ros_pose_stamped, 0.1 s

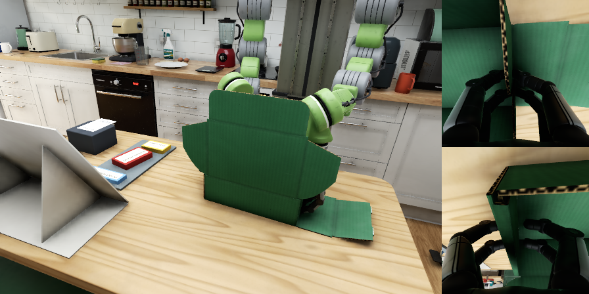R 542 -119 889, 34 -3 -94, 2 100 -3, 24, tips 18 -20 130, 18 20 130, -18 21 131, -18 -20 131. L 539 123 878, 1 0 -100, 5 100 0, 0, tips 19 0 144, 18 -14 145, -18 -8 144, -18 6 143. Base. Camera 1143 163 1309, -82 -37 -44, -43 90 3
right_pose: {position: {x: 0.5418, y: -0.1195, z: 0.8894}, orientation: {x: 0.006, y: 0.985, z: -0.015, w: 0.171}}
right_gripper: {position: 0.0242}
right_thumb: {thumb_x: 0.0182, thumb_y: -0.0198, thumb_z: 0.1302}
right_index: {index_x: 0.0184, index_y: 0.0204, index_z: 0.1302}
right_middle: {middle_x: -0.0184, middle_y: 0.0206, middle_z: 0.1309}
right_ring: {ring_x: -0.0184, ring_y: -0.0200, ring_z: 0.1309}
left_pose: {position: {x: 0.5385, y: 0.1228, z: 0.8780}, orientation: {x: 0.024, y: 1.000, z: 0.000, w: 0.003}}
left_gripper: {position: 0.0000}
left_thumb: {thumb_x: 0.0186, thumb_y: -0.0003, thumb_z: 0.1436}
left_index: {index_x: 0.0184, index_y: -0.0140, index_z: 0.1453}
left_middle: {middle_x: -0.0184, middle_y: -0.0081, middle_z: 0.1438}
left_ring: {ring_x: -0.0184, ring_y: 0.0057, ring_z: 0.1428}
base: {forward: 0.0000, left: 0.0000, turn_left: 0.000}

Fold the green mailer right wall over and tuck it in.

right_pose: {position: {x: 0.5447, y: -0.1211, z: 0.9046}, orientation: {x: 0.015, y: 0.968, z: -0.022, w: 0.250}}
right_gripper: {position: 0.0240}
right_thumb: {thumb_x: 0.0182, thumb_y: -0.0197, thumb_z: 0.1302}
right_index: {index_x: 0.0184, index_y: 0.0212, index_z: 0.1298}
right_middle: {middle_x: -0.0184, middle_y: 0.0204, middle_z: 0.1309}
right_ring: {ring_x: -0.0184, ring_y: -0.0199, ring_z: 0.1310}
left_pose: {position: {x: 0.5386, y: 0.1230, z: 0.8762}, orientation: {x: 0.023, y: 1.000, z: 0.000, w: 0.003}}
left_thumb: {thumb_x: 0.0184, thumb_y: -0.0112, thumb_z: 0.1374}
left_index: {index_x: 0.0184, index_y: -0.0009, index_z: 0.1405}
left_middle: {middle_x: -0.0184, middle_y: 0.0049, middle_z: 0.1378}
left_ring: {ring_x: -0.0184, ring_y: -0.0089, ring_z: 0.1351}
base: {forward: 0.0000, left: -0.0001, turn_left: 0.000}
